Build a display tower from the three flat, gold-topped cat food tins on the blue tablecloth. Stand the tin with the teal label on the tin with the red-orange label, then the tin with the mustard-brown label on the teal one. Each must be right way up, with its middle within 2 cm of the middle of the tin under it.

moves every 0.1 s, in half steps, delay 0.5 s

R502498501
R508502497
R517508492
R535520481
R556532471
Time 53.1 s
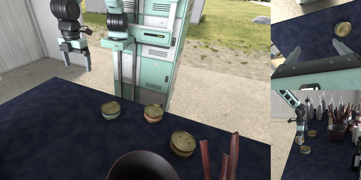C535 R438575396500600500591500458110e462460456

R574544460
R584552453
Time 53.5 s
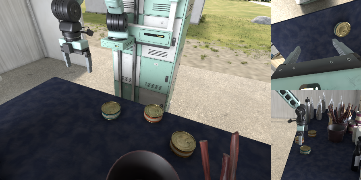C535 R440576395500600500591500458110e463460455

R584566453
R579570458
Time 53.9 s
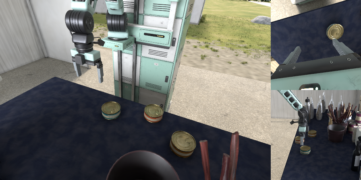C535 R454585387500600500591500458110e467465447

R529550485
R516536494
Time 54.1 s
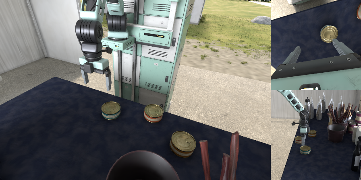C535 R462592382500600501591500458110e471469441

R505518498
hold
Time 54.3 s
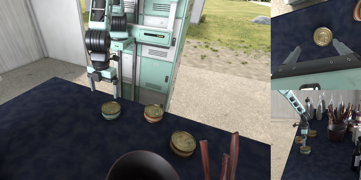C535 R470599378500600501591500458110e475474435

hold
hold
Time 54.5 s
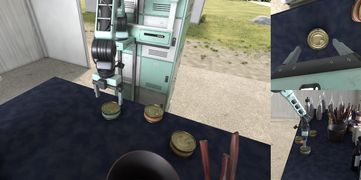C535 R475606375500600501591500458110e478481429

hold
hold
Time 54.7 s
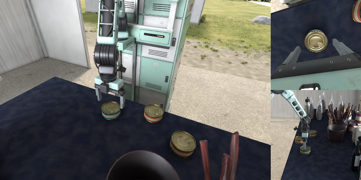C535 R475608375500600500591500458110e479482428

R501498503
hold
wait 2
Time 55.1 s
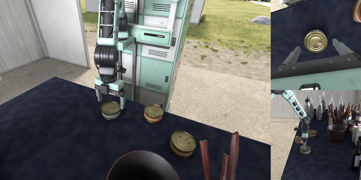C535 R475609375500600500591500458110e479483427

R501508503
R501520503
R500536500
R500546500
R500546500
R502538501
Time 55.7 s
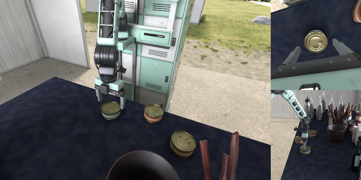C535 R475609375500600500591500458110e479483427

R502524501
R502514501
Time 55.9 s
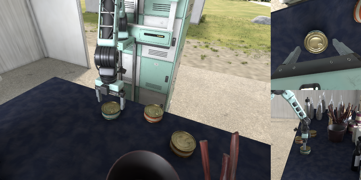C535 R475611375500600500591500458110e479485426

R500506500
hold
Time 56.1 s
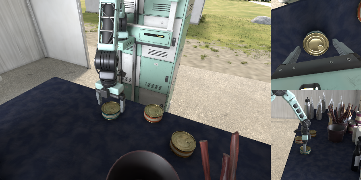C535 R475615375500600500591500458110e478487424

hold
R501498503499500502460
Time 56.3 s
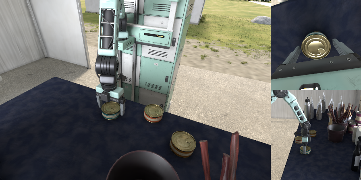C535 R475620375500600500591500458110e478490422

R501498503499500502460
R501498503500500500460
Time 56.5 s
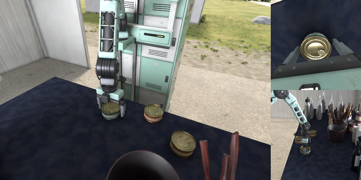C535 R475621375500600500591500458110e478491422

hold
R502498501500500500460
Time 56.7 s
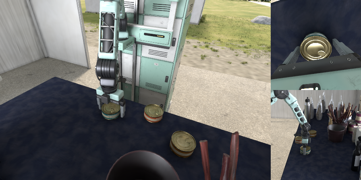C535 R475621375500600500591500458110e478491421

R502498501500500500490
R502498501500500500490
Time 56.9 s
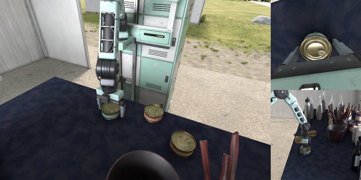C535 R475622375500600500591500458110e478491421

R500498500498500499490
hold
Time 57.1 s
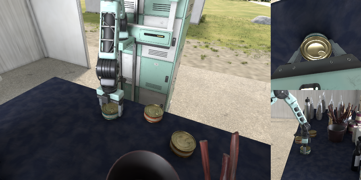C535 R475621375500600500591500458086e479491421

hold
R501498503500500500500
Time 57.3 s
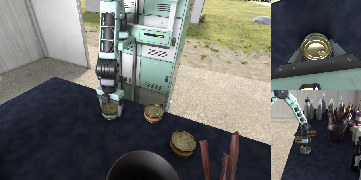C535 R475621375500600500591500458086e479491421

hold
hold
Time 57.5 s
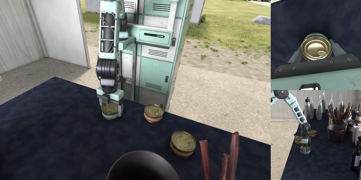C535 R475621375500600500591500458086e479491421

R502488501
R504474502
